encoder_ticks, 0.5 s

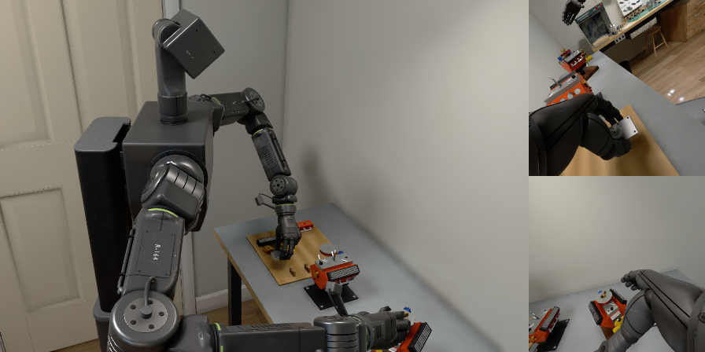R joints -37 79 24 108 134 -35 -1, 449 -327 274, 1 81 -58, 100 -1 1, 81, tips 12 -21 97, 17 101 98, 3 101 98, -11 101 96, -23 96 79. L joints 75 65 -124 116 95 -19 -33, 320 181 57, -19 -6 -98, -35 94 1, 29, tips 13 -19 104, 20 -61 105, 5 -61 105, -8 -34 49, -18 -33 44. Torso joints 817. Base. Camera 206 -1035 940, 4 89 -45, 100 -4 2
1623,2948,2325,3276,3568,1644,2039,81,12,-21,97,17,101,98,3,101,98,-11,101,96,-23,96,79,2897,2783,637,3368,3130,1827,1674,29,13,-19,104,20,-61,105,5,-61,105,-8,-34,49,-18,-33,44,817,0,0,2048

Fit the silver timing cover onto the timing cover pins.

1621,2948,2331,3277,3565,1643,2043,81,12,-21,98,17,100,98,3,100,99,-11,101,95,-24,98,78,2861,2751,701,3458,2698,1780,1841,14,14,-34,100,19,-54,104,5,-55,103,-8,-35,48,-18,-35,43,815,0,0,2048
